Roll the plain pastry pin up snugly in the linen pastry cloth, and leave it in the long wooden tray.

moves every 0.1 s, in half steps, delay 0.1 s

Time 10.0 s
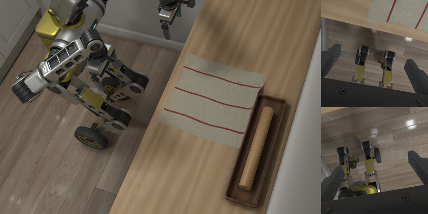C561 R408817456500600500462500407110e345788431 L467833519500600500463500407110e440790585

hold
B504500500
B514500501
B527500501
B539500501
B549500502
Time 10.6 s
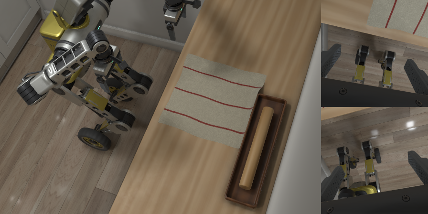C561 R417817452500600500463500407110e355788427 L477832516500600500463500407110e450790582

B557500503
B561500503
B562500502
B559500502
B553500502
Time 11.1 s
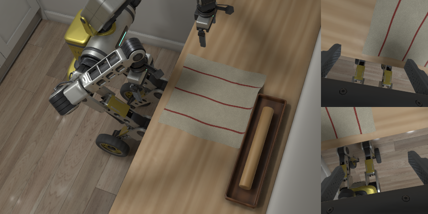C561 R449817441500600500464500407110e387788415 L507833505500600500464500407110e480790570

B544500502
B534500502
B521500501
B508500500
hold
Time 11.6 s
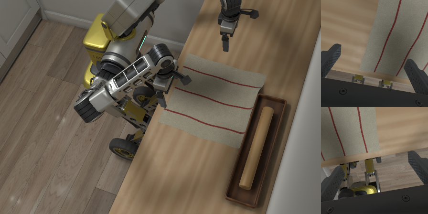C561 R464817435500600500464500407110e402788409 L523833499500600500464500407110e495790565

hold
hold
hold
hold
R515508494500514497460e511506494 L494504509500514500460
R532516489502530496460e520512490 L488508517500530500460
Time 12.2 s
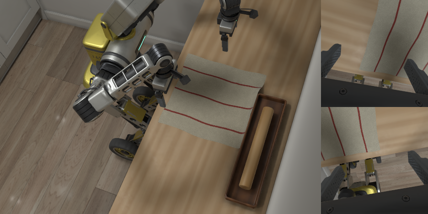C561 R464817435500600500463500407105e402789409 L522833500500600500463500407110e494790566

R547524482502536496474 L485510524500536500460
R554528479504536495500 L483510528500536500460
R562532473502534493500 L480514533500536500500
R568536471501534494500 L475516536500534500500
R571538472501536494500e539500508 L471516542500534500500
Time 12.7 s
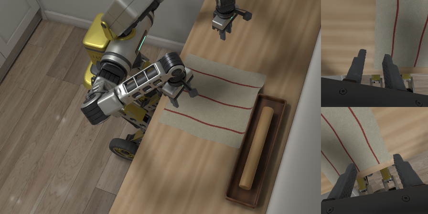C561 R478825429505600502435505424064e411791408 L517836507500600500434500425030e496793577

R571538472502536493500e537500510 L471516544501536502500
R568536471502534493500 L471518544501536502500
R570536470501534494500 L471520544500534500500e494514549
R571536472501534494500e553524500 L471520544500534500500e492514549
R571536472502534493500e553528500 L471518544501536502500
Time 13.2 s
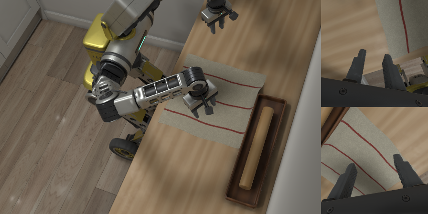C561 R498835421510599500414509450064e424793410 L509841519501600500413500450030e494797591

R570538470502536493500e550522510 L471520542501536502500
R570536470502536493500e554524512 L472524543500534500500
R570538473502534493500e557532510 L474526542500534500500
R568540471501534494500 L475530536501534502500
R567542472501534494500 L478536531501536502500
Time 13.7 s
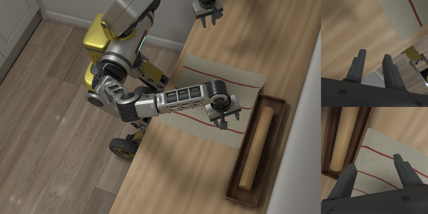C561 R517845413515599499403515481064e439801413 L501847531500600500402500482030e493804603

R565546474502534493500 L482540529500536500500
R562550476502534493500 L486540521500534500500
R558552477501536494500 L491538512500534500500
R548548481501536494500 L496536505501536502500
R538544484502534493500 L500532503501536502500e504512505
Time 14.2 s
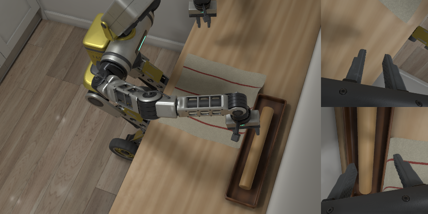C561 R534859407519598495403519515064e453812420 L497858536500600500401500515030e493812608

R528534487501528494500 L500524500500534500500
R518526491500522497500 L500516500499532498500
R510514497500514497500 L500510500500520500500
hold
L500500500
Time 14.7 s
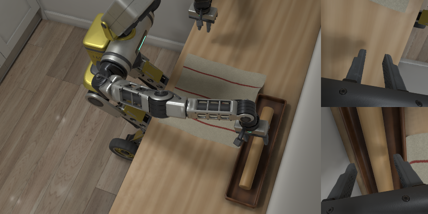C561 R539866404521597492409522535064e457816422 L497863537500600500408500540030e494813608

hold
hold
hold
R498522501
R500546503500502500500
R503560500
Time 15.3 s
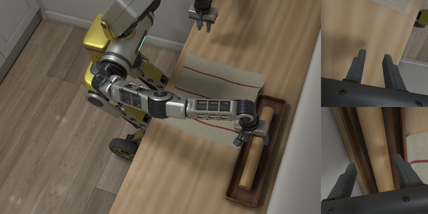C561 R539869405521597492409523535064e456818421 L497863537500600500408500540030e494813609

R506558498500502500500
R508550497
R508538497
R504520499
hold
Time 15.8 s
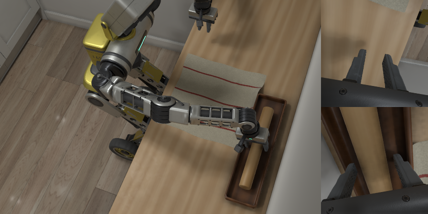C561 R541882404521597492409522536064e458824421 L497863537500600500408500540030e494813609

R500500500
R500500497500500500460
R500500500500500500460
R501500502500500500460
R500500500500500500490
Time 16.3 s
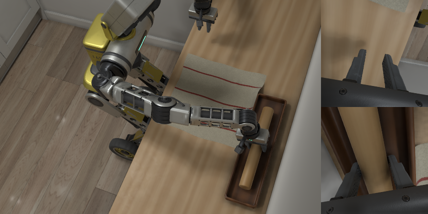C561 R541882404521597492409522536045e458824421 L497863537500600500408500540030e494813609

R500500500500500500490
R500500500500500500490
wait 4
R492470503
R484438509
R472418526
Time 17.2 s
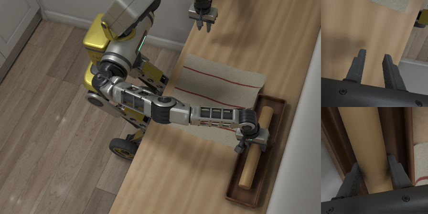C561 R540879404520598492409522536045e456820420 L498863537500600500408500540030e494813609

R459422546501500502500
R448442564502500506500
R443468580503502508500
R440488590504502509500
R440496590504502509500
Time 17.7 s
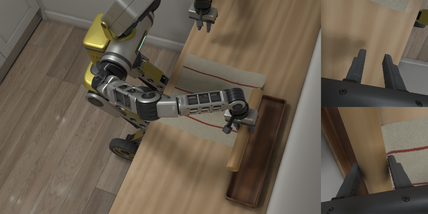C561 R525864423516598493409517537045e446805416 L497863537500600500408500540030e494813609

R438498591504500509500
R440500593504500509500
R440500593504502509500
R440500593504502509500
R440502593504502509500
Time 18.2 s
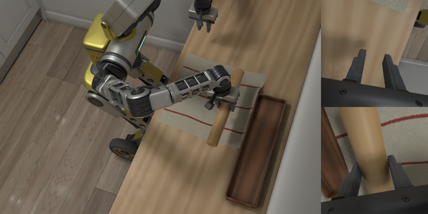C561 R511864445509600496408510539045e441798417 L497863537500600500408500540030e494813609

R439508588504502509500
R439520578506500511500e501484514
R440532563504500509500e502490513
R451540542e504498505
R465538524502500503500e503504500
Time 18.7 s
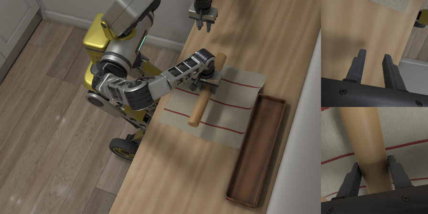C561 R494870466501600499408501540045e442795421 L497863537500600500408500540030e494813609

R482522509
R494506502
hold
hold
R503518498
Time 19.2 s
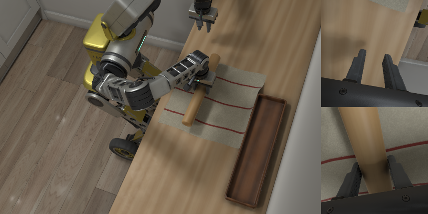C561 R491875468500600500408500540045e442796421 L497863537500600500408500540030e494813609

R506538495
R505542494
R503534498500500500521
R500518500
hold
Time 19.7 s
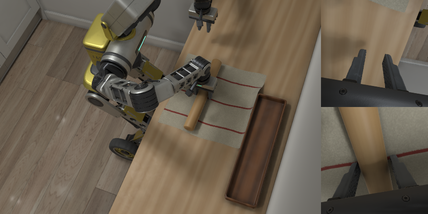C561 R492883467500600500408500540066e445800420 L497863537500600500408500540030e494813609

hold
hold
hold
hold
hold
